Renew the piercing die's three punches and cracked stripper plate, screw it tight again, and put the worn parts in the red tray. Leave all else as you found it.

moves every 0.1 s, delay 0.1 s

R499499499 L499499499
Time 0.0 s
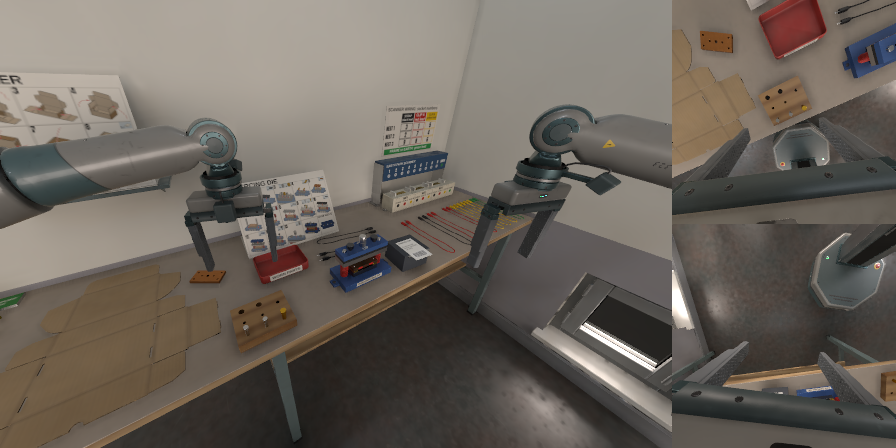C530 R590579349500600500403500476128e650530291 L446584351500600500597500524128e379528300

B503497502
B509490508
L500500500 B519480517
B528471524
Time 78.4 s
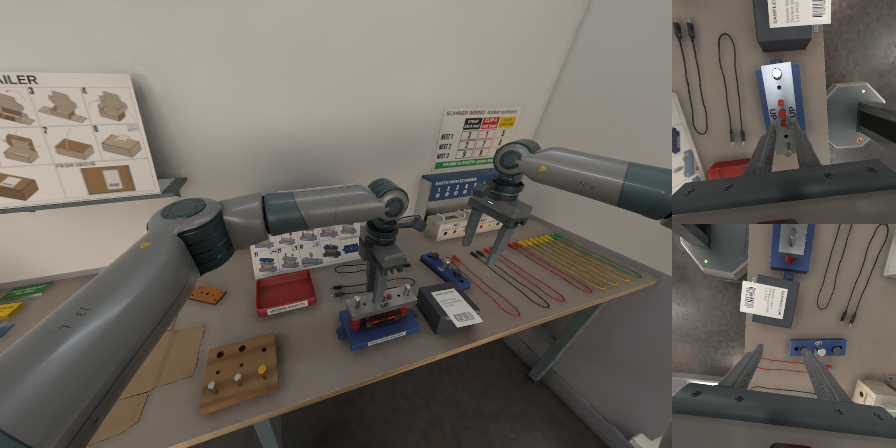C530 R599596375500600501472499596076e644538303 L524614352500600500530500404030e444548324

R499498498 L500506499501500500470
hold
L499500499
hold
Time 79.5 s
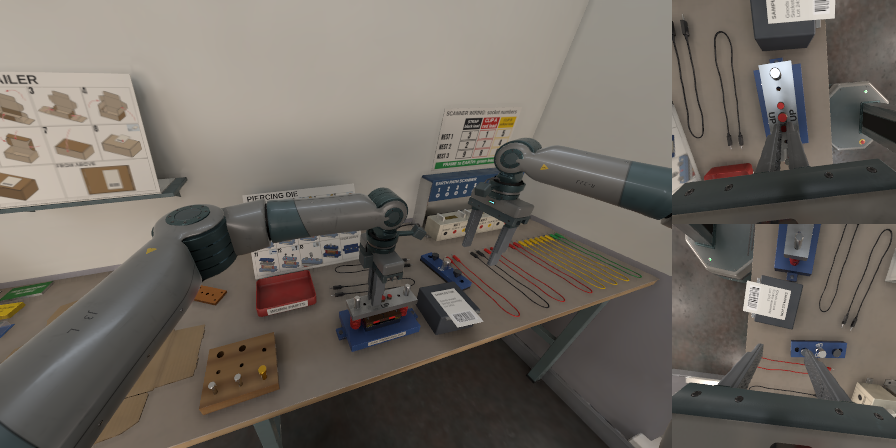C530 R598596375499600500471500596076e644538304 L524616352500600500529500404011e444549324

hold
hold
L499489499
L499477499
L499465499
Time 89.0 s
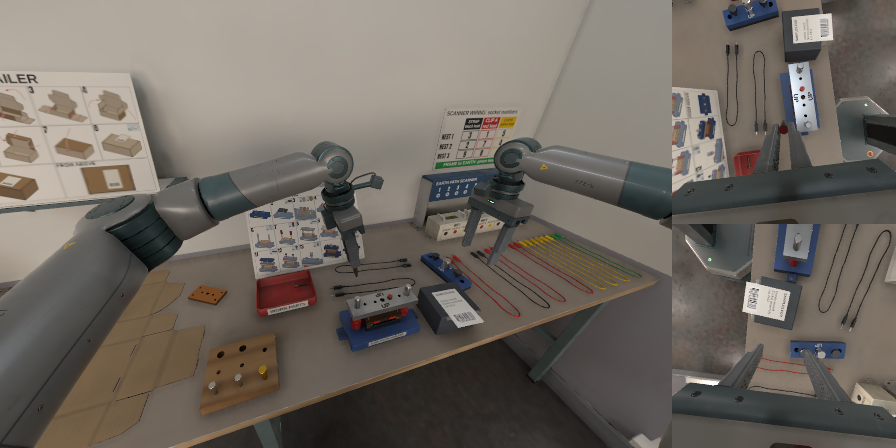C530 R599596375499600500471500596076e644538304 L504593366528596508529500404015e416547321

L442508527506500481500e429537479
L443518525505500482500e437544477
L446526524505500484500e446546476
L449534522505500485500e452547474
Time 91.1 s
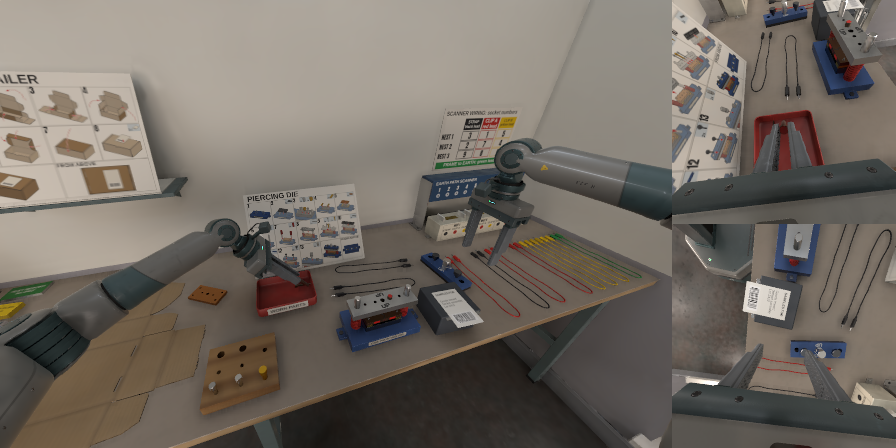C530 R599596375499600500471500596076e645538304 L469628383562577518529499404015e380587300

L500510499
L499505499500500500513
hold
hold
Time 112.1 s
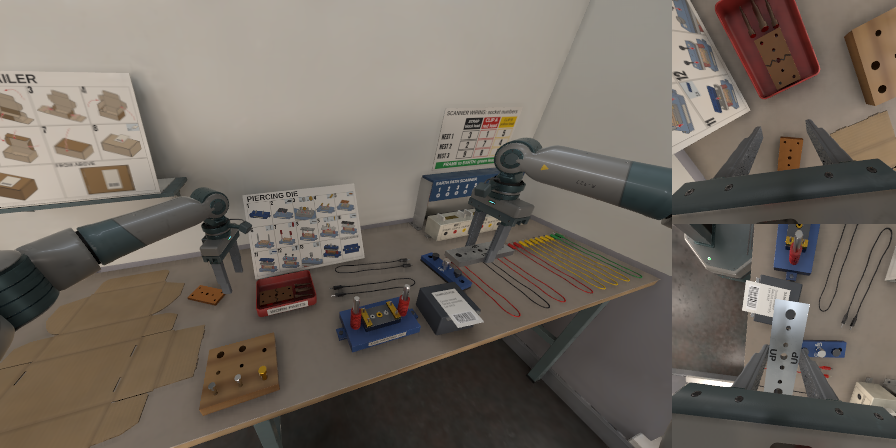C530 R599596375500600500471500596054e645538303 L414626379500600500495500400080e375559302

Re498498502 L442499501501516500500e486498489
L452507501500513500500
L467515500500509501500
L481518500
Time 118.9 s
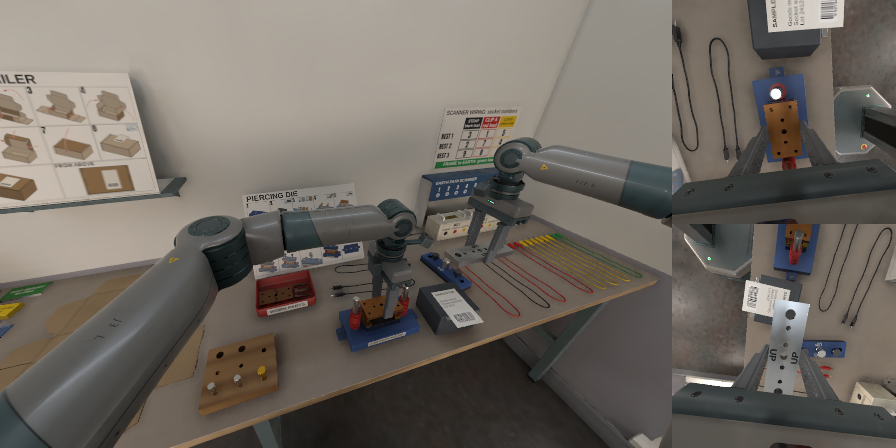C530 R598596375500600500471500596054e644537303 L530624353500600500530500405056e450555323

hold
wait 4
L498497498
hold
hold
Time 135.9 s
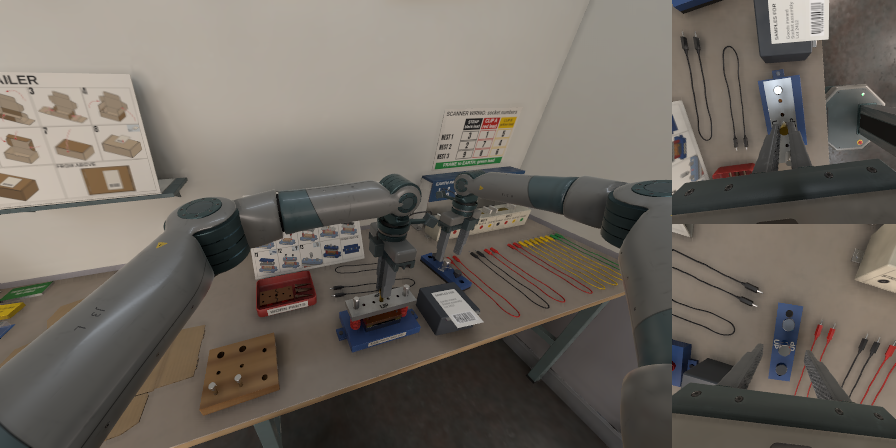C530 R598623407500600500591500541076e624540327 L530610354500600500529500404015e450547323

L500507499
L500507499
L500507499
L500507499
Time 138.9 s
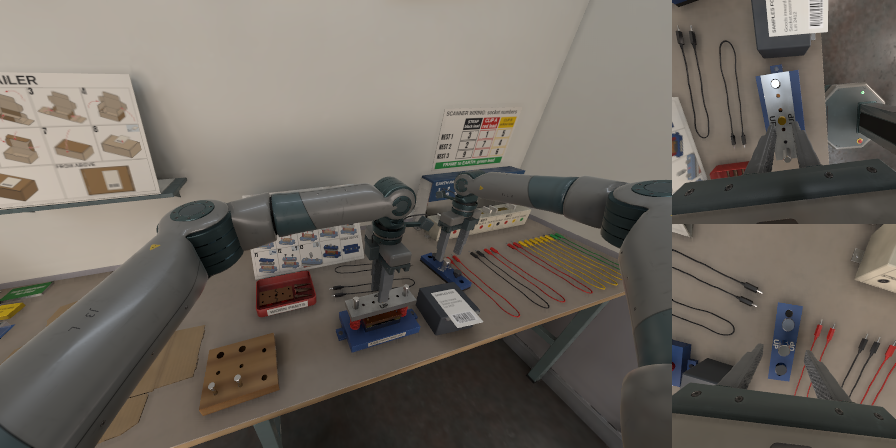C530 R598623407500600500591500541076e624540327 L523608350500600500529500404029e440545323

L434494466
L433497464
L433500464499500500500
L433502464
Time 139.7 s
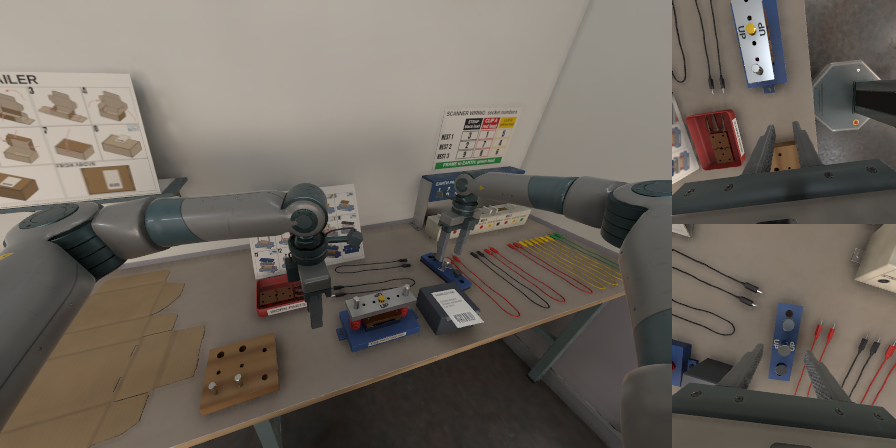C530 R598623407500600500591500541076e625540327 L483607329501600501529501404032e396546314

L433512464
L434512465
L438515467
L445519471
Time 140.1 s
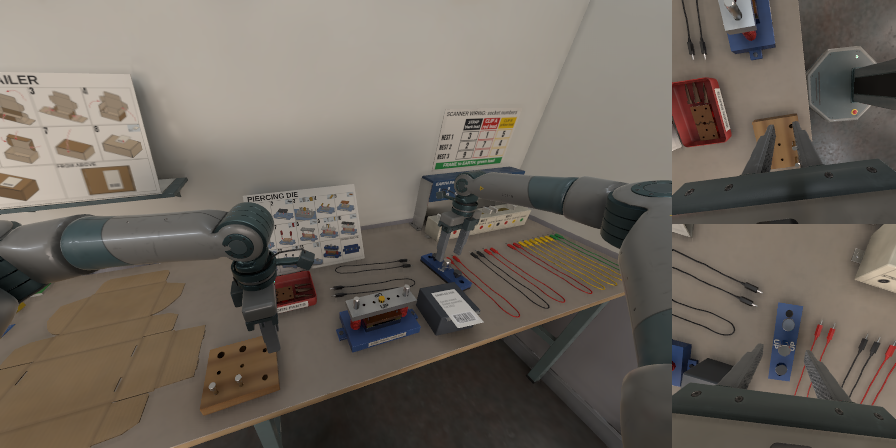C530 R598623407500600500591500541076e625540327 L462611319501600501529501404032e376549302

L458524477
L474526485
L487522492
hold
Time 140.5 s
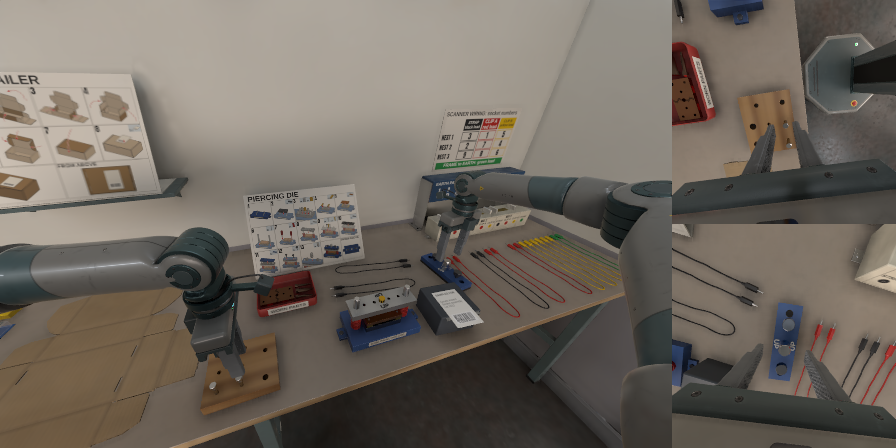C530 R599623407500600500591500541076e625540327 L449619312501600500529500404032e366555294

L498506498
hold
hold
hold
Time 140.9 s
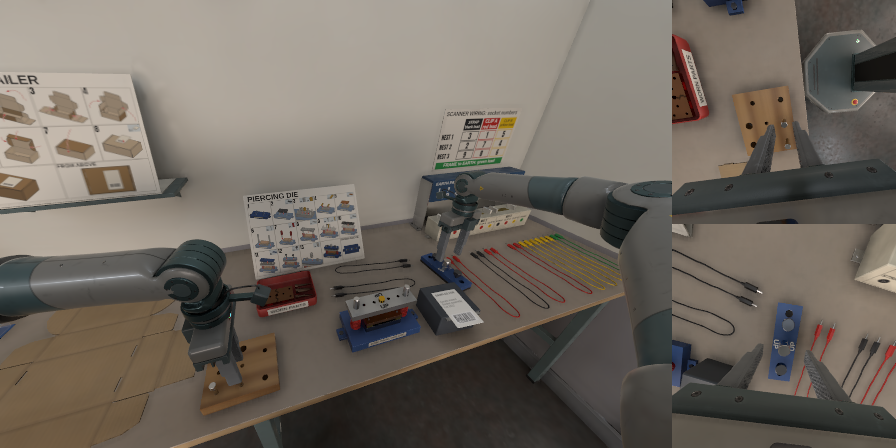C530 R598623407500600500591500541076e625540327 L449621312500600500529500404032e366557294

hold
L499510499
L499520498
L499525498
L499521498
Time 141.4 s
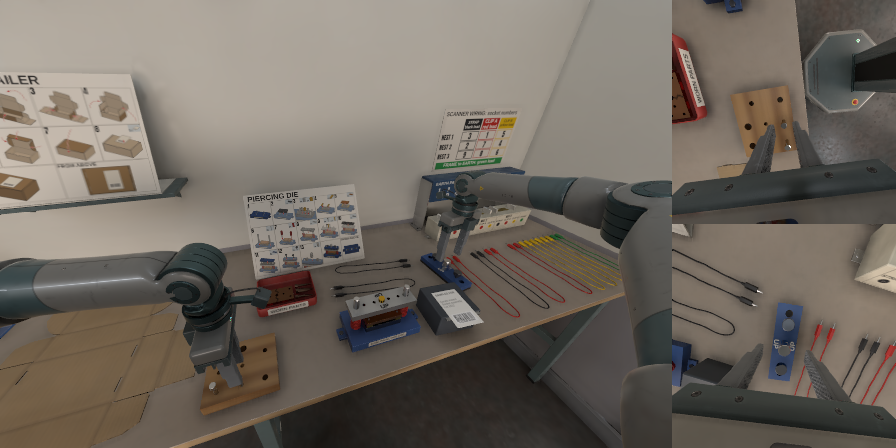C530 R598623407500600500591500541076e625540327 L448626312500600500529500404032e365560294

L499514499
hold
hold
hold
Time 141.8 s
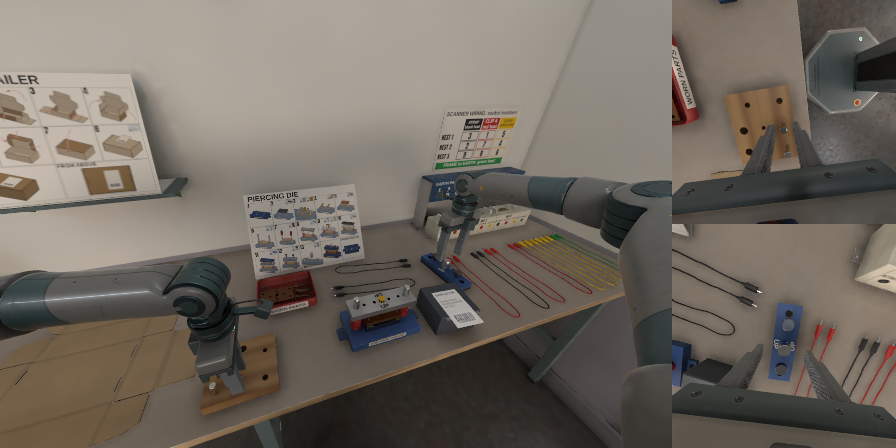C530 R598623407500600500591500541076e625540327 L448630312500600500529500404032e365562293

hold
L499500499500500500468
hold
hold
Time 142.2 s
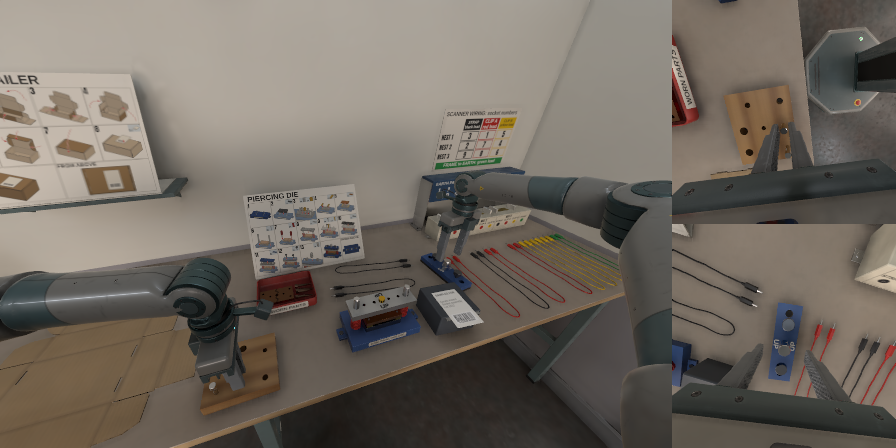C530 R598623407500600500591500541076e625540327 L448630312500600500529500404011e365562293

hold
hold
hold
L500489498
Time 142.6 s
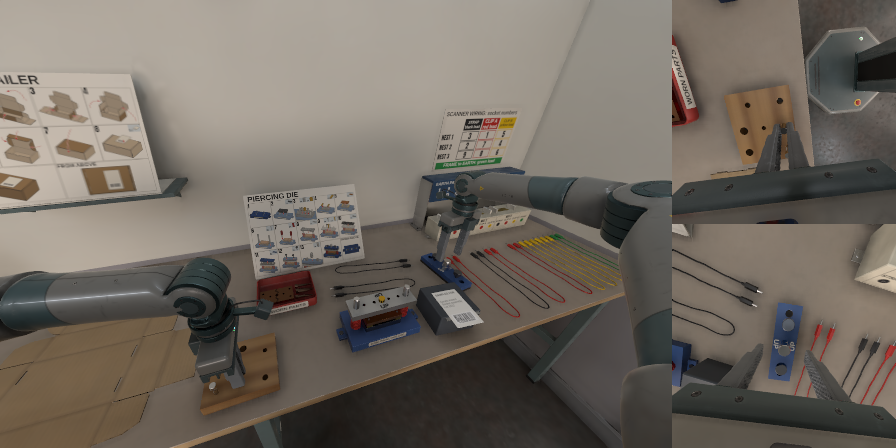C530 R598623407500600500591500541076e625540327 L448630312500600500529500404011e365562293

L500477498
L500462499
L502454500
L514452506
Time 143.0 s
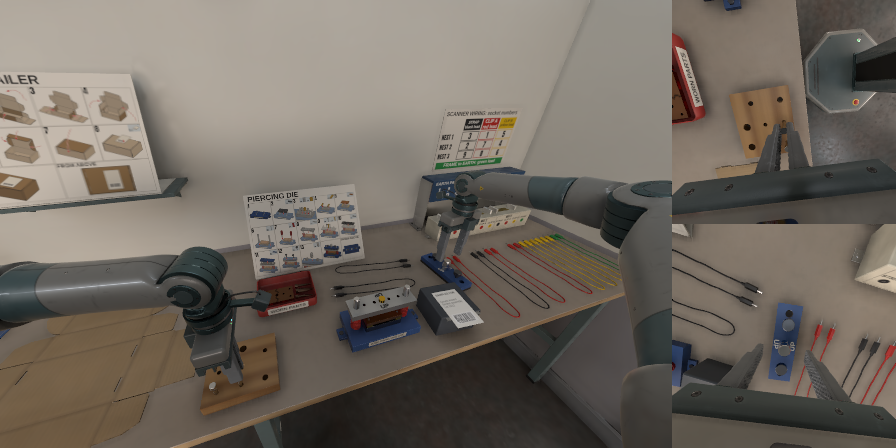C530 R598623407500600500591500541076e625540327 L449621312500600500529500404011e366556294

L528455513
L542462520e541471532
L551468524
L556472526
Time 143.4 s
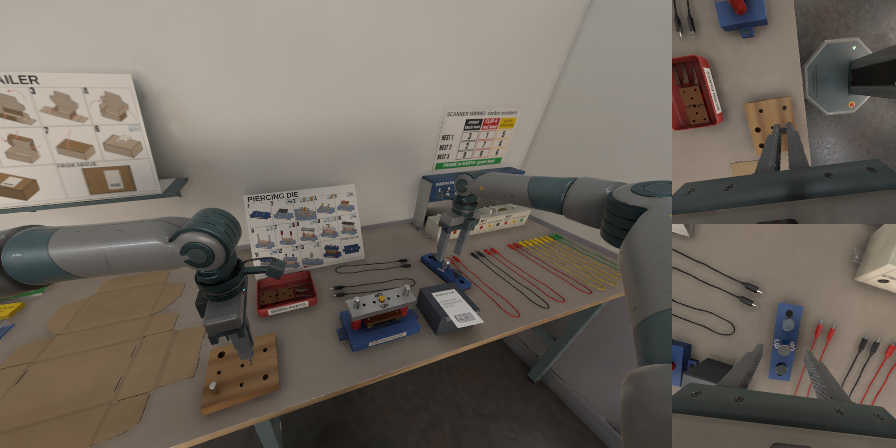C530 R598623407500600500591500541076e625540327 L460608317500600499529500404011e377547302

L557473527
L557474527
L557475527
L558478528
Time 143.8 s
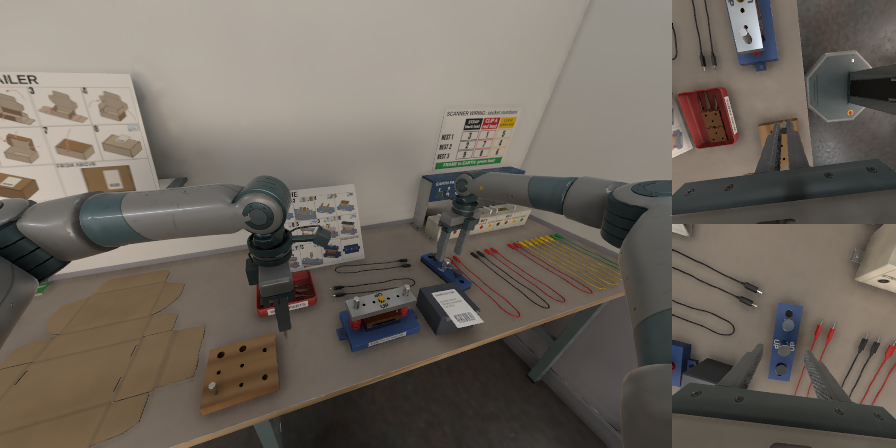C530 R598623407500600500591500541076e625540327 L478599326500600499529499404011e395540312

L560481529
L561487529
L561491529e564493516
L561495529e564495513
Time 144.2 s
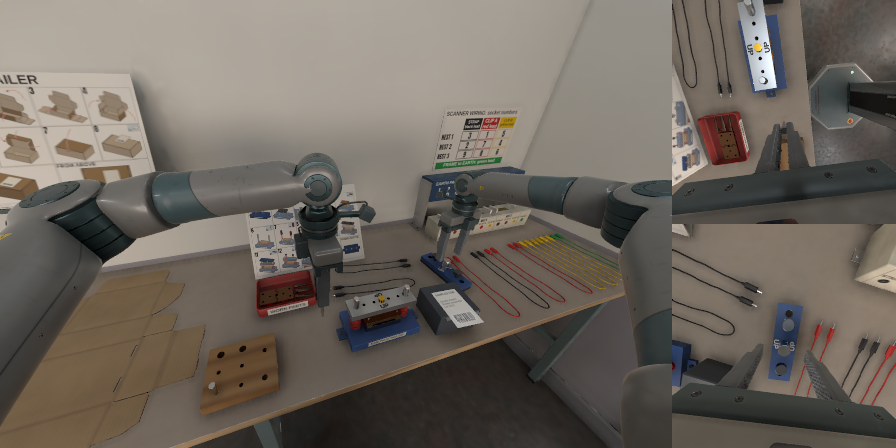C530 R598623407500600500591500541076e624540327 L497595336500600499529499404011e415537319

L561497530e565497510
L561499530e566499507
L561500530
L559502529
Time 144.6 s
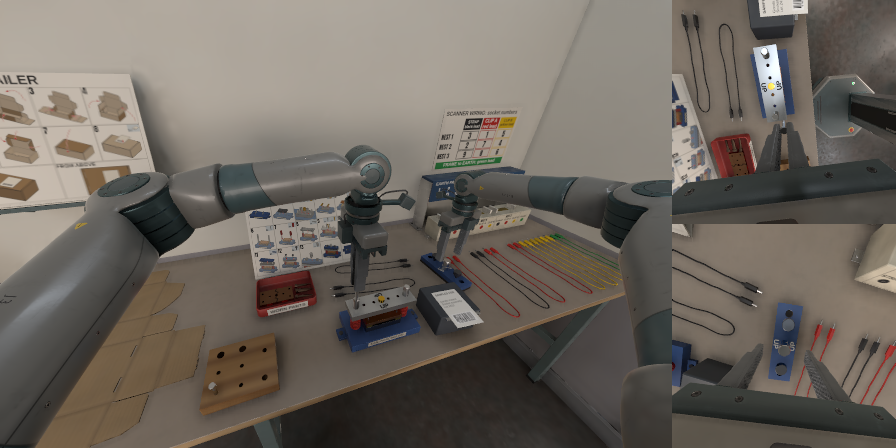C530 R598623407500600500591500541076e624540327 L517594346500600499529499404011e436536322

L555505527
L544512521
L531519515
L518524509
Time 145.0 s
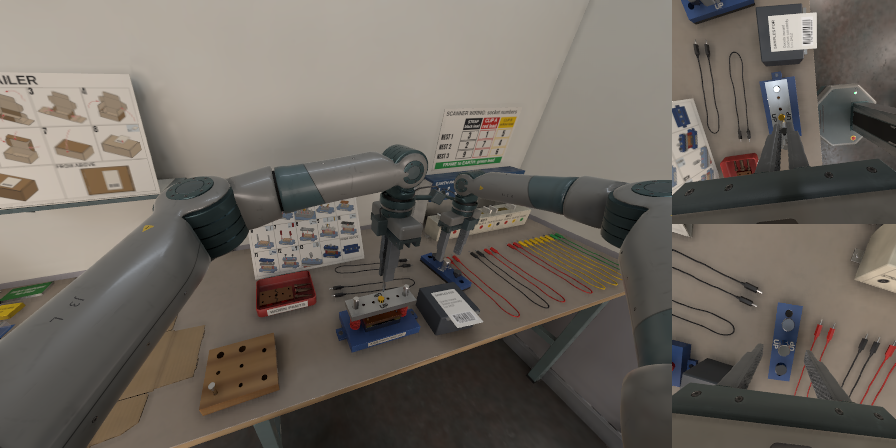C530 R598623407500600500591500541076e624540327 L532597353500600499529499404011e454538321

L509524505
L503517502
hold
hold
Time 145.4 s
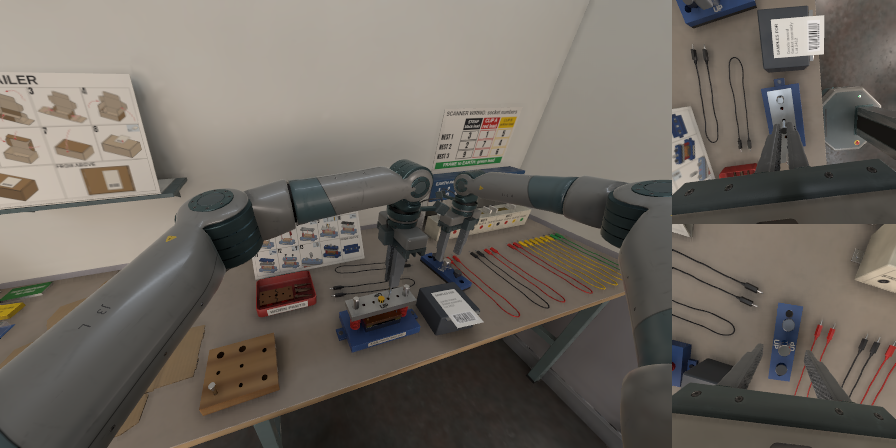C530 R598623407500600500591500541076e624540326 L535604355500600500529500404011e456542322

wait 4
L499500498
L499503498
L499505499
L499506499
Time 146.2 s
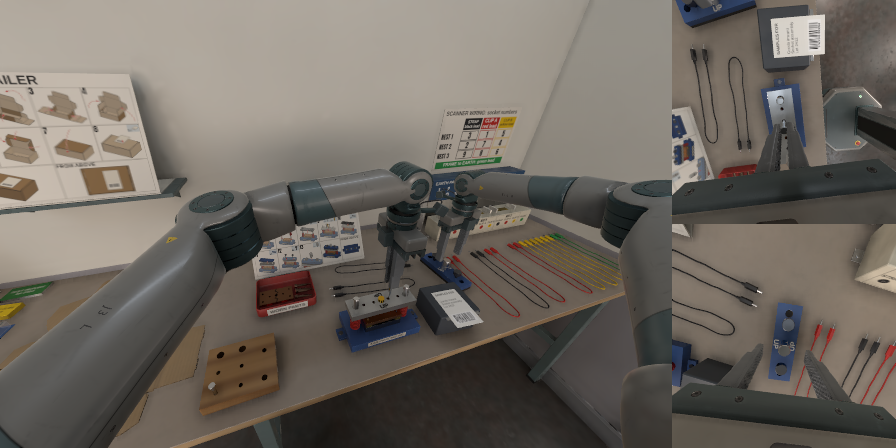C530 R598623407500600500591500541076e624540327 L535604355500600500529500404011e456543322

L500507499
L500507498
L500507498
L499506498
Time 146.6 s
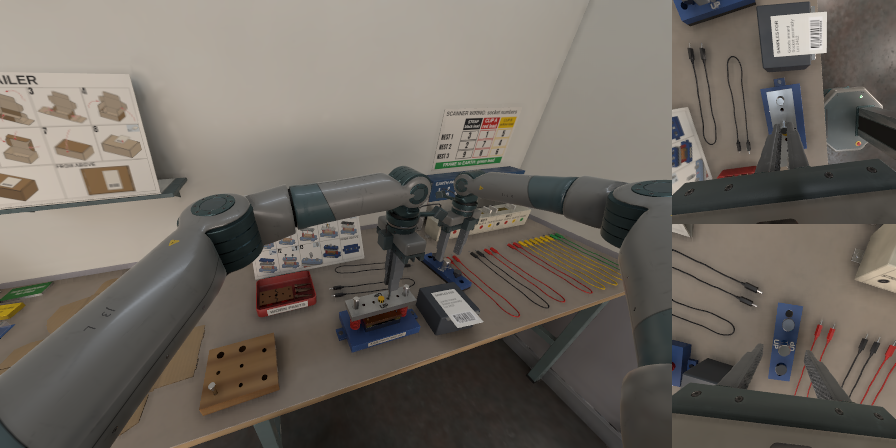C530 R598623407500600500591500541076e624540327 L535607355500600500529500404011e456545322

L499506499e503502500
L499506499
L499506499
L500507498
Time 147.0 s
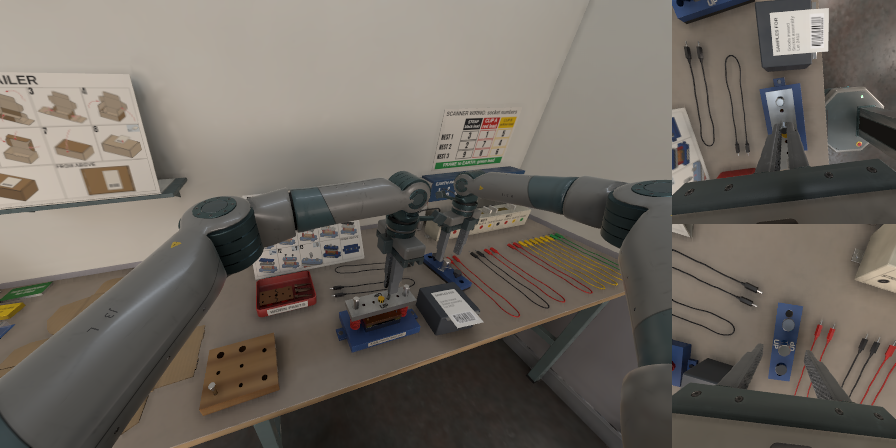C530 R598623407500600500591500541076e624540327 L535609355500600500529500404011e456545322

L499507499
L499507499
L499507499
L499507498
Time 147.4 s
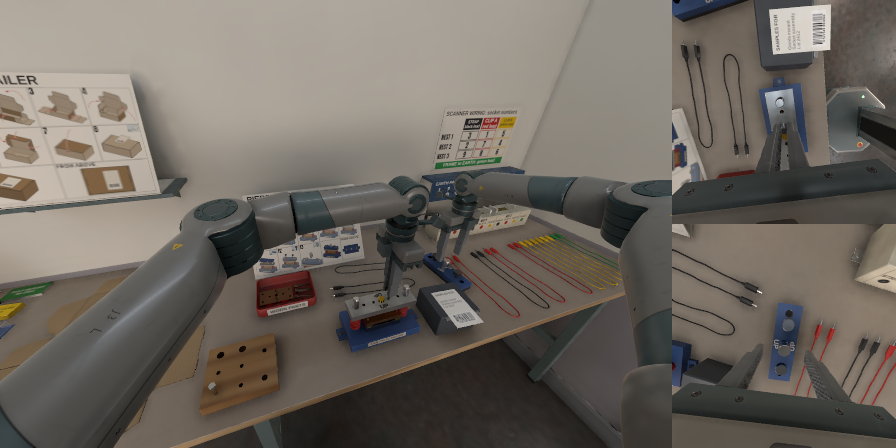C530 R598623407500600500591500541076e624540327 L535612355500600500529500404011e456547322

L499507498
L499506498
L500506499
L500506499
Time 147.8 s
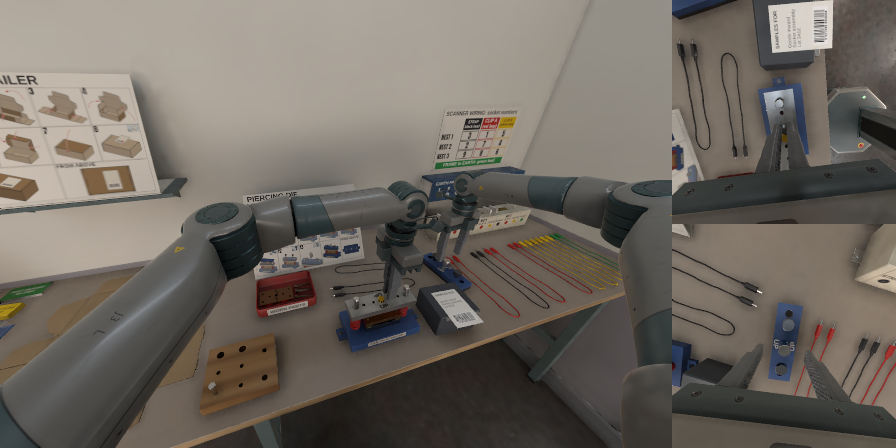C530 R598623407500600500591500541076e624540327 L535614355500600500529500404011e456548322

L500507499
L500507499
L500507499
L499499499
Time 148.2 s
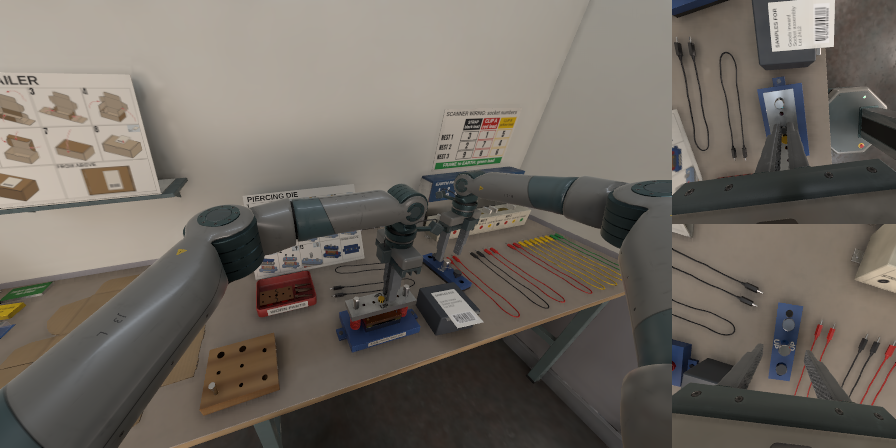C530 R598623407500600500591500541076e624540327 L535616355500600500529500404011e456549323

hold
hold
hold
hold
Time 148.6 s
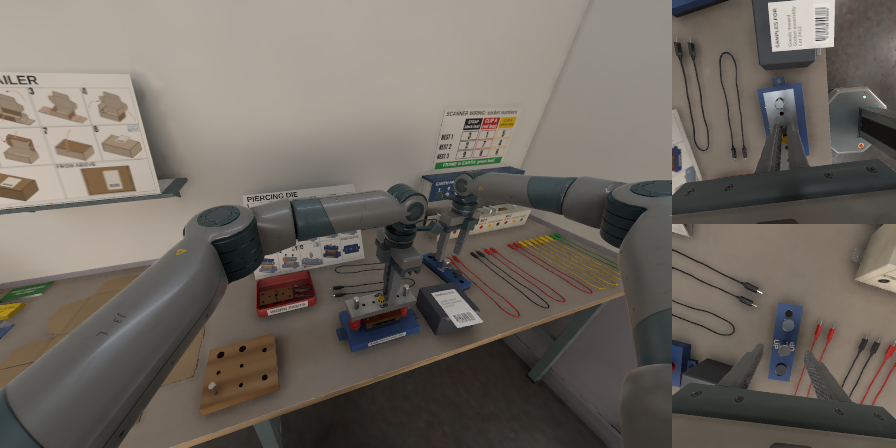C530 R598623407500600500591500541076e624540327 L535615355500600499529500404011e456549322

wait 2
L500500499
L500501498
L500502498
hold
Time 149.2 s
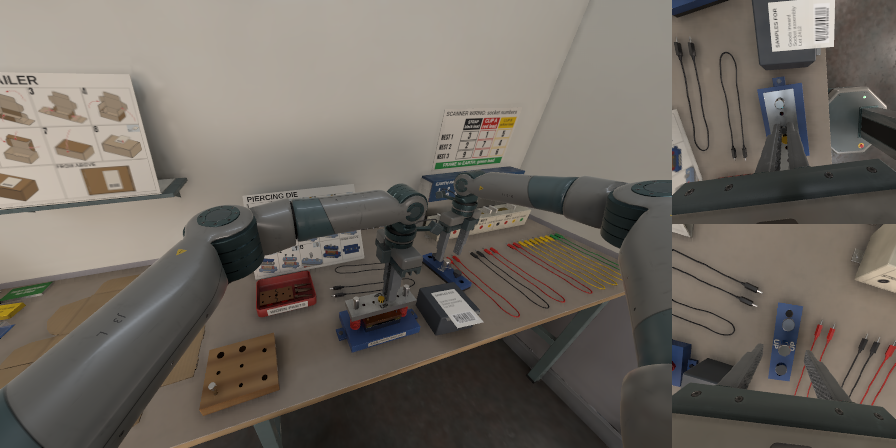C530 R598623407500600500591500541076e624540327 L535616355500600500529500404011e456549323

hold
L500501499
hold
L500501498
hold
L500501497
L499501498
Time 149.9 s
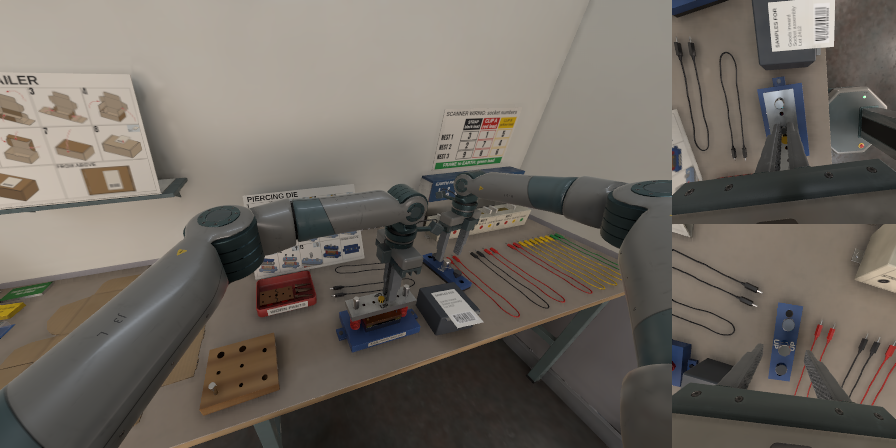C530 R598623407500600500591500541076e624540327 L535616355500600500529500404011e456549323

L498501499
hold
L499501499
L500501500
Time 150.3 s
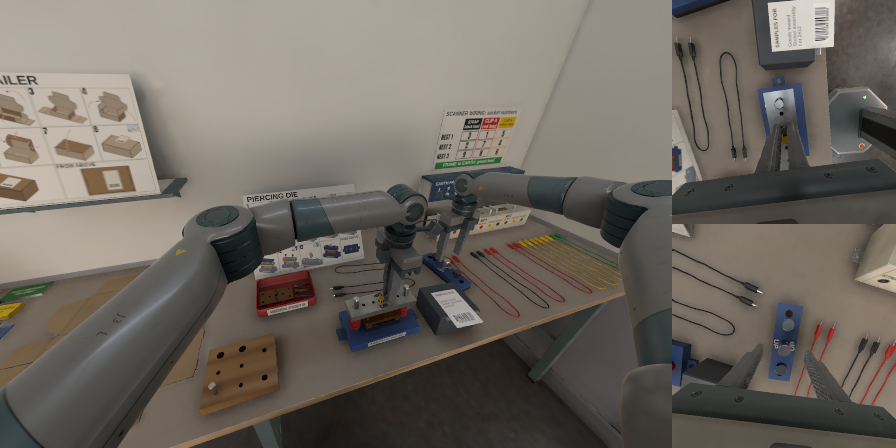C530 R598623407500600500591500541076e624540327 L535616355500600500529500404011e455549323

hold
L500502499
L501502499
L501501498
L502501498
L502501497
